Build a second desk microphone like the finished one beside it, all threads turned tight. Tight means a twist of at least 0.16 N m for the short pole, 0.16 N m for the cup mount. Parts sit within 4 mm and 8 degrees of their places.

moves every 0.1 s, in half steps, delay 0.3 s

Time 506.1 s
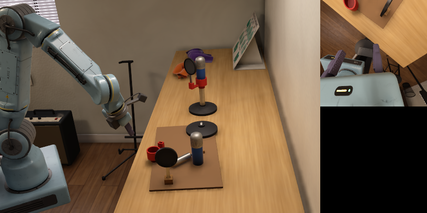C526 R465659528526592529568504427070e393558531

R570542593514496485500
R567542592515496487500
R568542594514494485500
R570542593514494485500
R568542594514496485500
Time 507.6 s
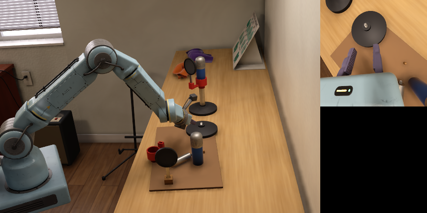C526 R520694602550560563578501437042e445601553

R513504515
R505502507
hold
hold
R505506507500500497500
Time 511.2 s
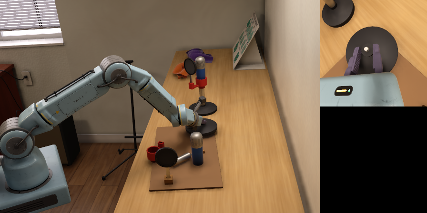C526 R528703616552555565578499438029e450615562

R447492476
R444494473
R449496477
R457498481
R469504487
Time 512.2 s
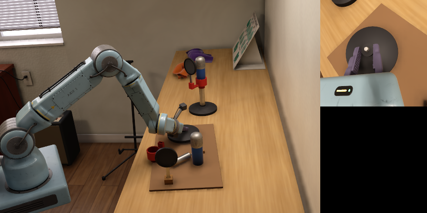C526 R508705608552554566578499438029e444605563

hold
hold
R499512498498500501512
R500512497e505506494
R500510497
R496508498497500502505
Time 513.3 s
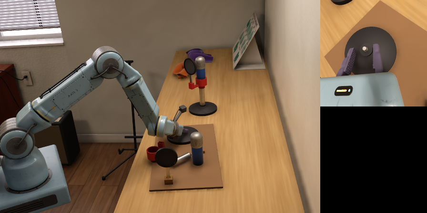C526 R508705605553554565578500437045e444603561

R504432394492526510506
R509446391492528510500
R511458390494530509500
R509472388495530506500
R511482390493530505500
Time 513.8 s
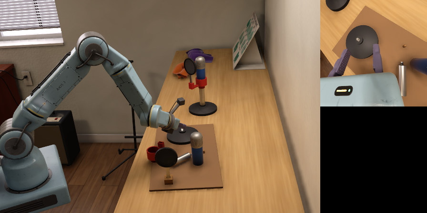C526 R507687583559560554566501425062e433585549

R511496397495528503500
R509504408497526502500e502496474
R507508429498520501500e505500479
R503506456498512501500
R502502482
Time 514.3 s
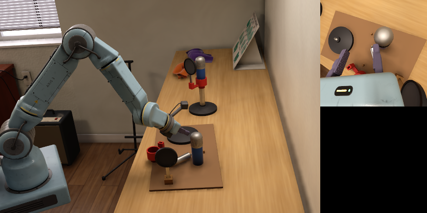C526 R509682557567565535546501411062e429580543

R501500494500502500500
hold
hold
R508504504
R517510507499500498500
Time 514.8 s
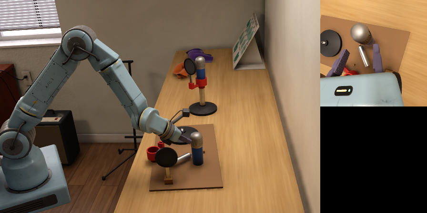C526 R510683545570566527536500407062e430580539

R528520512
R536530514
R540538516
R537536518
R527526518
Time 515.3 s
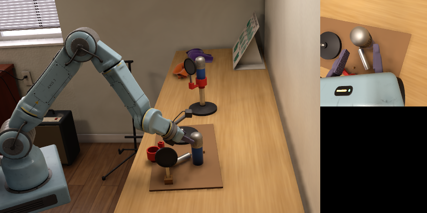C526 R513685547570566527536500407062e433583541

R516516516500500500471
R505508511
R499504506
hold
R498498501
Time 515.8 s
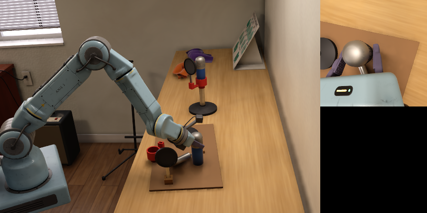C526 R522693552570566527536500407057e440592545

R500490500
R500480500
R500462500
R500450500
R500456500
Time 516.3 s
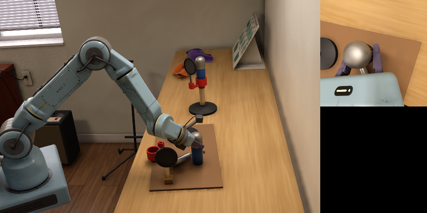C526 R522693552570566527536499407044e440591545

R500470500
R500486500
R500494500502500499500
hold
hold
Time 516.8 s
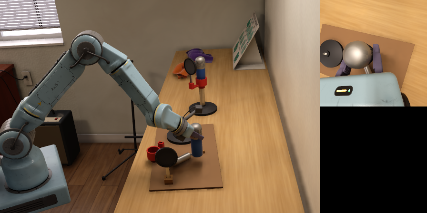C526 R522683552570566527536499407044e435585542

R503500490
R511504480
R522508462501500502500
R530512449
R533518440
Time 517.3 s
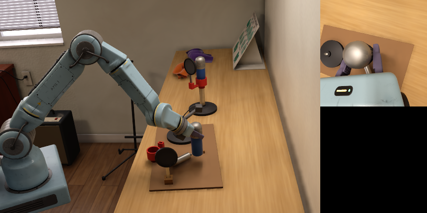C526 R522683551570566527536499407044e436586541

R533520443e525528448
R523520457e520526459
R515520472e516522477
R505522489e513518494
R500518497e511512502
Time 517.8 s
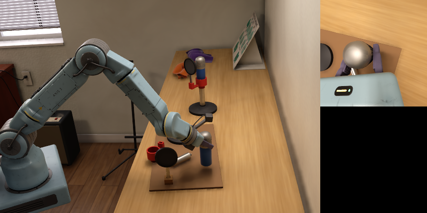C526 R530687539570566527536500407044e441591530

R500514500e508510504
R501508502e504506502
R500504500e502502499
hold
hold
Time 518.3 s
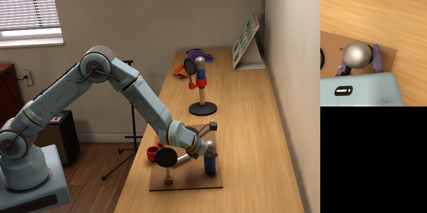C526 R532692535570566528537500407044e444596528

hold
R499500498500500500521
hold
R499500496
R500498493
R489488491
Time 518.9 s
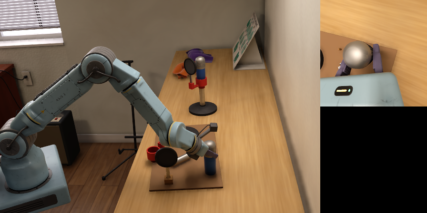C526 R532693535570566527536500407050e445596528

R476476490498500501496
R459464490498500504500
R453460492496498508486
R461468500494498509500
R477484509494498512500
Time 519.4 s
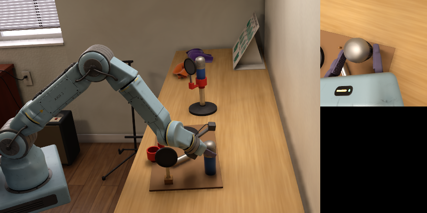C526 R528690533570567527536500407063e441591527

R485496518493496515500e487488478
R486492515492496513500e487490475
R485492513492498513500e487488492
R487496519492498513491e494492526
R489504522492496516500e499496562
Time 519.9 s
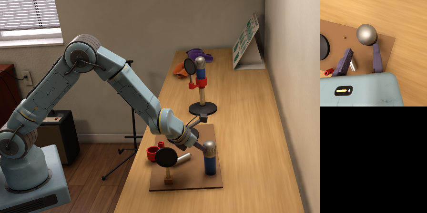C526 R521684534563574525539498408051e435585524

R487510526489496520500e503502581
R487510526489496520500e502506579
R486510525489496520500e503510571
R483518532487494524495e507518576
R477534543483492534500e513536591
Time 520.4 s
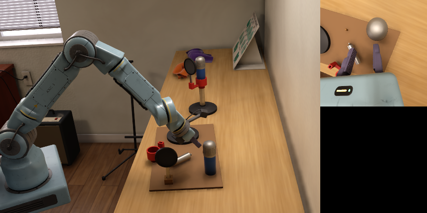C526 R517684539551584520542496409042e434583533

R474548553478490542500e518554602
R470560555479490544500
R472566551480490541500
R478554538486492532500
R486534525492494520500
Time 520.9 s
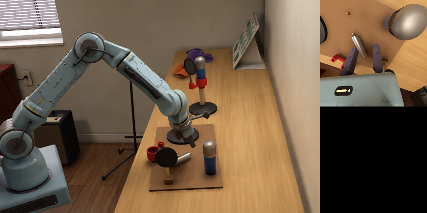C526 R512691550525596510549496413037e436591556

R494516509
hold
R500500500500500500500
hold
R500502500
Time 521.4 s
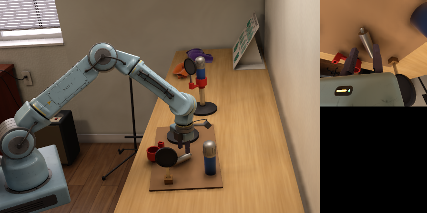C526 R507702558500600500555500416037e441604568

R498510501500496500500
R498520501500492500500
R498536501
R498548501
R498542504
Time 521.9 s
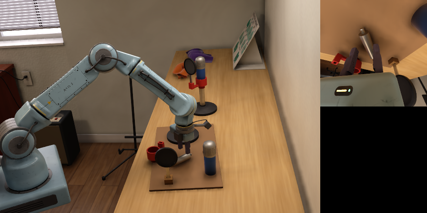C526 R507703558500600500556500417037e441604568

R496526505500500500475
R496512505
R498504504
hold
R498500501
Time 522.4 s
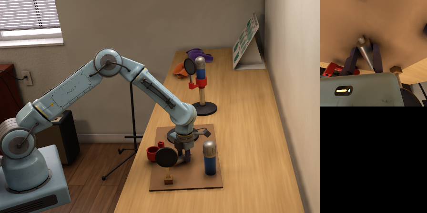C526 R506713559500600500558500418034e444609569

R500492500
R500480500
R500462500
R500452500
R500458500
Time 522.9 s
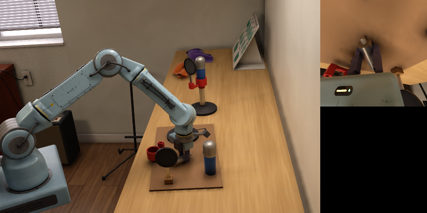C526 R506712560500600500558500418025e443608569

R500472500
R500486500
hold
R500498500
hold
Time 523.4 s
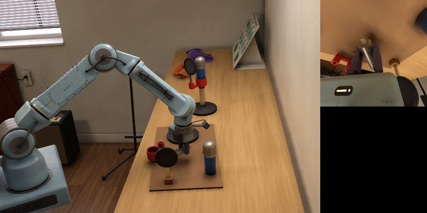C526 R506703559500600500558500418025e441604569

R500498500500498500500
R500498503499490498500
R500498507497478495500
R499496513491460491500
R500494517488444486500
R501492522482432485500
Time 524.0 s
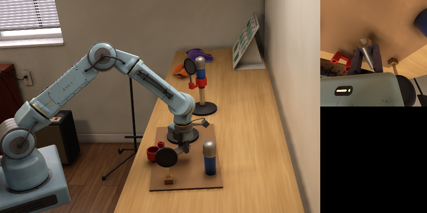C526 R506703560501600499562499422025e440603569

R501492522478424486500
R500490524476422487500
R499490523473424490500
R500490524469426490500
R500492524467426491500
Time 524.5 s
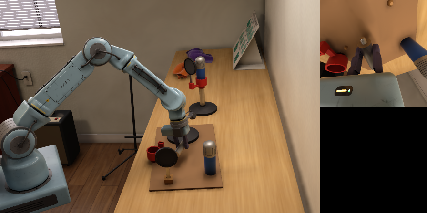C526 R506701565517598489594481471025e436599572

R499492523464428494500
R501490522461428496500
R500490524456430497500
R502490523454432498500
R498490526451434500500
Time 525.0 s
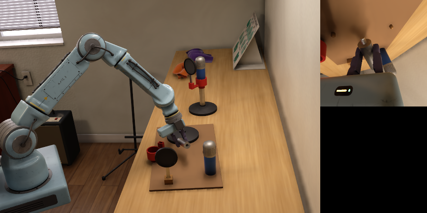C526 R506699572537590478583479552025e427597582

R499490523450436501500
R500490524448438502500
R500490524446440504500
R498490526443442506500e464530553
R499490523441446507500e466532549
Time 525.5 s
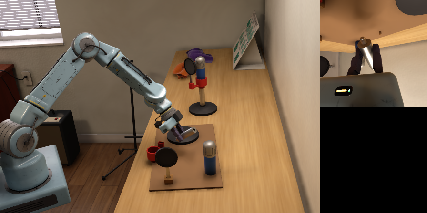C526 R506696578552579468540510591025e420600593

R499490523440448508500e465536547
R498490526436450510500
R498488526434452510500
R499488523432454511500
R497490524430456512500
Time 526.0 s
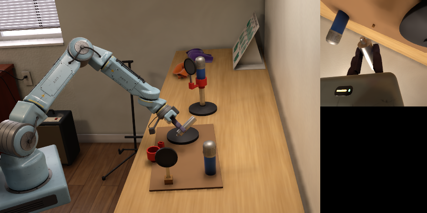C526 R506694584566564460490560579025e410608606

R499490523429462513500
R500488524430466515500
R498488526428468516500
R497488524425470516500
R497490527424472517500
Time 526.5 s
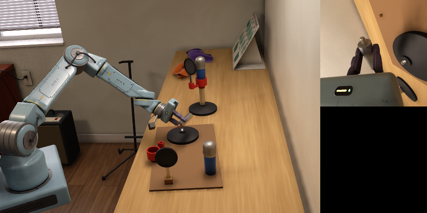C526 R506691591576544453458589516025e402618616

R497488524423476520500
R497488524423480520500
R498488526421484519500
R497488524422488518500
R497488524427492517500
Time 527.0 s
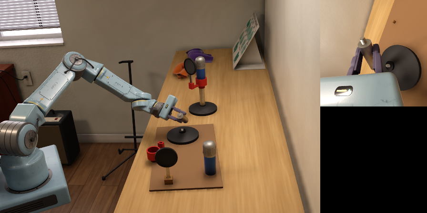C526 R505687598583524449448566446025e397626621

R498490521434494517500
R499492516450496513500
R499496508470498506500
R499498506487500502500
hold
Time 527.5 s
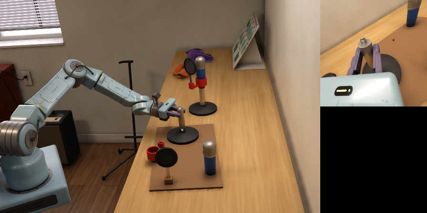C526 R505685604585503448448509415025e394636625

hold
hold
R502502499
R503506498498500501500
R503510498
R502510499
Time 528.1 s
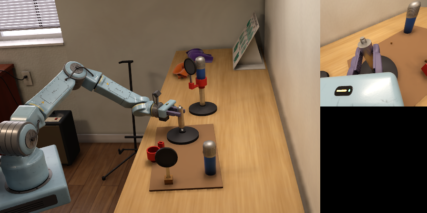C526 R505684605585500448448500415025e394638626

R500510500
R500510500
R500510500
R500508500
R500500500
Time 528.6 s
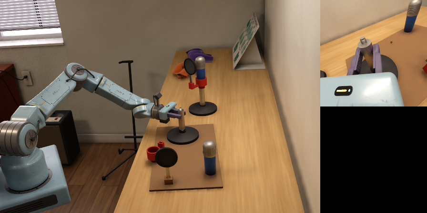C526 R505687605585500448448499415025e395640626

hold
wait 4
R498498497500500500518
R497500495
R495500493501500502500
R495500493502500503500
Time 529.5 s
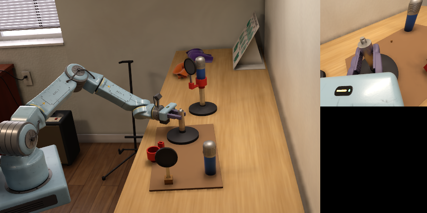C526 R505688605585500448448499415025e395641626

R495500493508500511500
R495502493513500522500
R498502494521500534500
R500504497527502542500
R500504500528502546500
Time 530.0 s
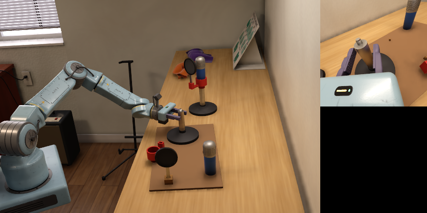C526 R504688603585507448448499414043e394637625

R500504503529500548500
R498502501531500547500
R498502501529500545500
R498500501529498545500
R498500501528496546500
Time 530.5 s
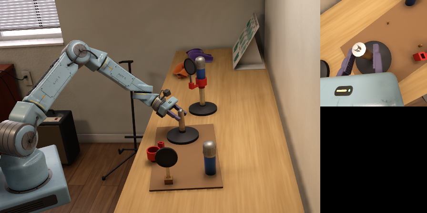C526 R504689603573552455448499415043e405612611

R501500502525482549500
R504502502523466547500
R507502500518454543500
R508500497512446538500
R507502500508442536500
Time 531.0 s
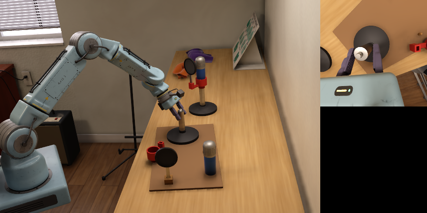C526 R503689603545586477456499410043e423596585

R506502498505448538500
R506504498501456543500
R502504499499470537500
R499504498498488526500
R497502500499496516500
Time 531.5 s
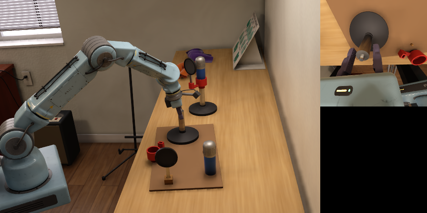C526 R505689603516599500503499400043e439597561

hold
hold
hold
R500504503499502498496
R499506506499500498492
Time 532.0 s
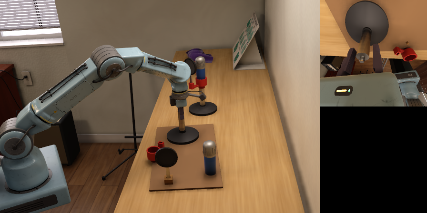C526 R505689603499600500513500401043e446605558

R499504508500500500500
R499504508500500500478
R499502508
R499502506500502500500
R499502498500516500500
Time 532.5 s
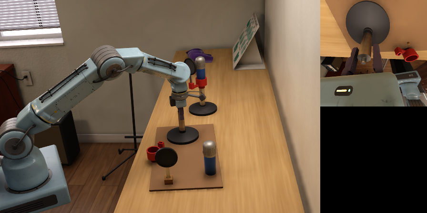C526 R505690604500600500513500401033e446605559

R497502500500534500500
R494502499500562500500
R491502501500588500500
R490502502500602500500
R491502504500606500500
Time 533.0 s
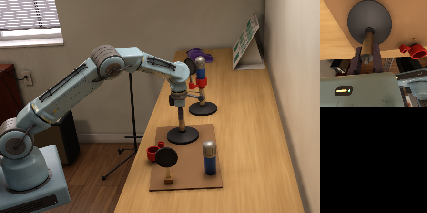C526 R504690606500600500495500400025e445605560

R492502506501610502500
R493502507501612502500
R496502508500614500500
R497502510500614500500
R499502508501614502500
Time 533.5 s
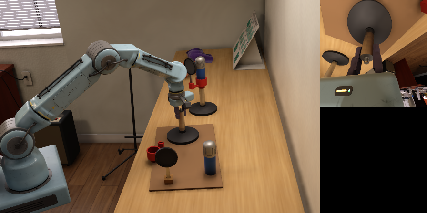C526 R502690607500600500415500447025e441602566

R501502509501614502500
R503502508500614503500
R505502507500614503500e484516540
R508502504500614503500
R507502503500614503500
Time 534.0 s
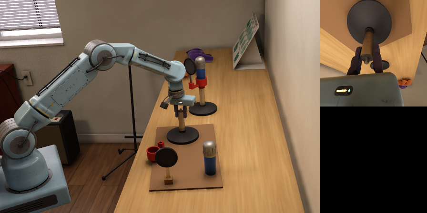C526 R502690610501600500412500547025e437603575

R508502501500614503500
R509502499501614502500
R509502496501614502500
R508502494502614503500
R507502493502612503500
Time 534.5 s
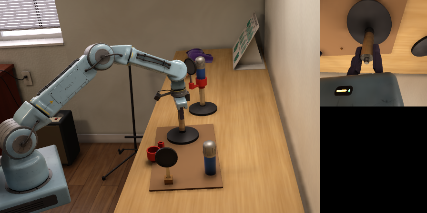C526 R505690612501600500497500600025e433607585

R506502491501612502500
R503504490501612502500
R502504489501614502500
R499504488501612502500e488520525
R498504490503614500500e485520528
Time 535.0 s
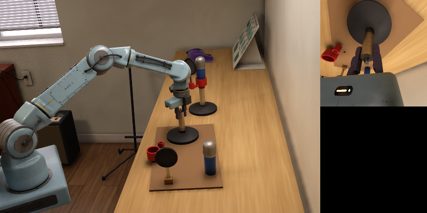C526 R507690610501600499586500551025e432613591

R495504489501614502500e482520527
R493504490501610502500
R491504491501614502500
R490504492501614502500
R489504495501608502500
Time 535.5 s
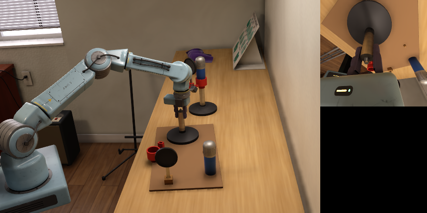C526 R507690607500600499587500451025e429618597

R490504497500602500500
R492504499500576500500
R494504499500550500500
R499504498500526500500
hold
